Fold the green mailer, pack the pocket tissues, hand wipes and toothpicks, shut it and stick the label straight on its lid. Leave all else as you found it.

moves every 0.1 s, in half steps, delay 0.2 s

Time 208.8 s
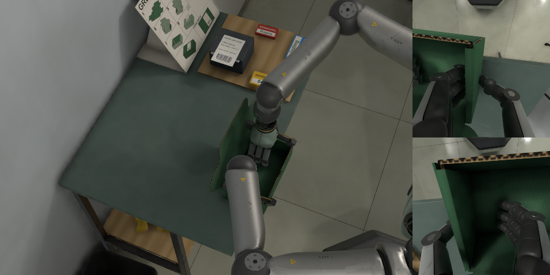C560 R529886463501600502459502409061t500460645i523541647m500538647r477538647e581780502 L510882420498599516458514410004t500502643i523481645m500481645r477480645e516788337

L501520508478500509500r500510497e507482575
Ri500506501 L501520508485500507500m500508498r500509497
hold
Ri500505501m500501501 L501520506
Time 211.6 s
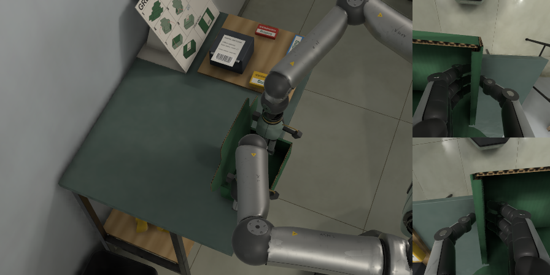C560 R533883468497600502458500409014t500483645i523519647m500514647r477517647e587778509 L510882420489599501458496409005t500501642i523478645m500478645r477478645e517783352

R503480500t500505500i500495500r500495500 L503476500e504472508
Rt500505500i500495500r500497500
Rt500503500i500494500r500500499
Rt500503498i500498499m500498499r500497498
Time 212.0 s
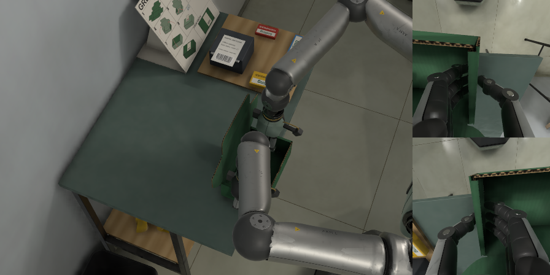C560 R533879468497600502458500409009t500488645i523513647m500515647r477513647e588776509 L510879420489599500458495410005t500500642i523477645m500477645r477477646e518778353

Rt500508496i500496498m500495498r500494498
R501498498t500512494i500494497m500493498r500492498
Rt500512494m500494498 L504498498
R501496496t500512494i500494497
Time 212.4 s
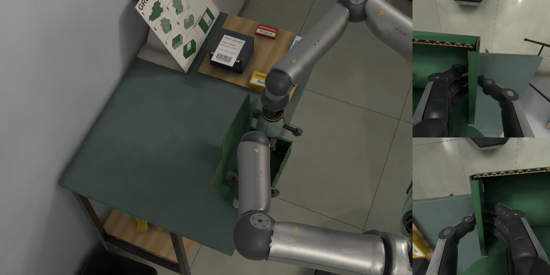C560 R533880468497600502458500409006t500489645i523512647m500513646r477512647e587776509 L510879420489599500458495410005t500500642i523477645m500477645r477477646e518778353

L502498497
hold
hold
hold
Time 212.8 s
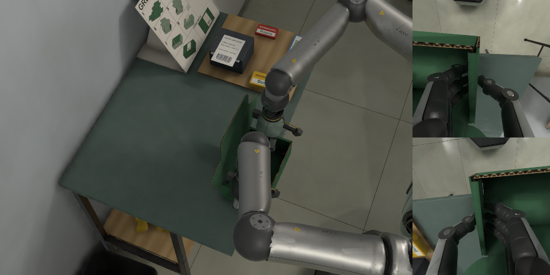C560 R533879468497600502458500409005t500489644i523512646m500512646r477512647e587776509 L510879420489599500458495410005t500500642i523477645m500477645r477477646e518778352

B503497497
B511487489
B520475480
B527466473
R502504514497500500500 B529464471
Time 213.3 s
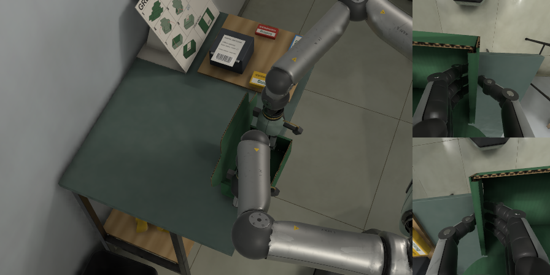C560 R533879471497600502457501410005t500489644i523512646m500512646r477512647e588776512 L510879423489599501456496410005t500500642i523477645m500477645r477477646e516778357

B526469474
B517479482
R503494485
hold
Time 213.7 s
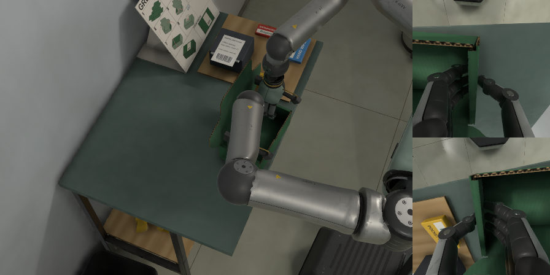C560 R535880500497600501450499414005t500489644i523512646m500512646r477512647e594776534 L508879454489599500449495414005t500500642i523477645m500477645r477478646e509778385

hold
hold
hold
hold
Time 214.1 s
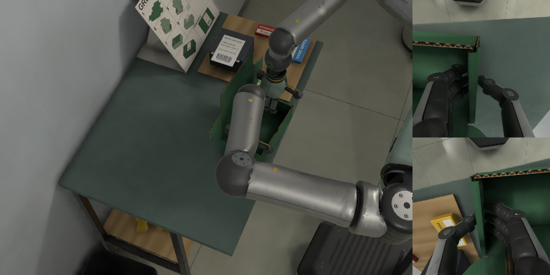C560 R536879501497600502449500414005t500489644i523512646m500512646r477512647e595776537 L509878455489599502448496415005t500500642i523477645m500477645r477478646e509777388

hold
hold
hold
hold
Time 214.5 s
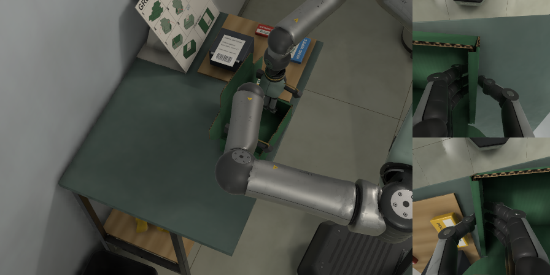C560 R536880503497600501449500414005t500489644i523512646m500512646r477512647e595776537 L509879457489599501448495415005t500500642i523477645m500477645r477478646e509778389

R478500506500496500500 L476498502500492500500i500503500m500505499r500506498
R453500513500490500500 L454498506500486500500
R442498514500488500500 L442500504500482500500
R443498513501490498500 L443500503500484500500
